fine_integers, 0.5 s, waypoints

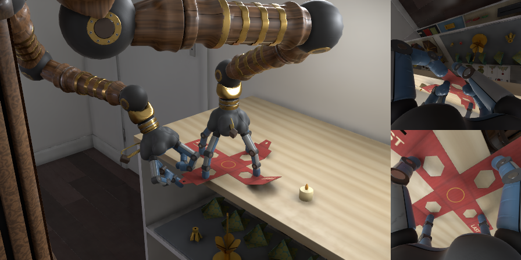R 603 -10 17, 0 0 -100, -15 99 0, 192, tips 0 -105 179, 106 0 179, 1 106 179, -106 0 179. L 438 23 -10, 22 -45 -87, -39 77 -50, 14, tips 0 0 179, 34 0 132, 0 -34 132, -34 0 132. Base. Camera -297 -961 725, 57 71 -42, 77 -64 -2
60268,-952,1695,2332,-31328,13,19213,0,-10537,17883,10641,-1,17886,95,10637,17870,-10639,-19,17884,43771,2264,-965,-6768,28535,-7615,1413,0,-37,17872,3427,-20,13243,0,-3410,13193,-3443,-4,13190,0,0,0

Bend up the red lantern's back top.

60239,-998,1253,2535,-31302,10,19009,0,-10490,17972,10536,-179,17919,13,10440,17947,-10524,91,17916,46051,2291,1318,-6594,27752,-9167,1425,0,-45,17818,3421,9,13271,4,-3420,13184,-3441,-5,13177,-1,-19,-3
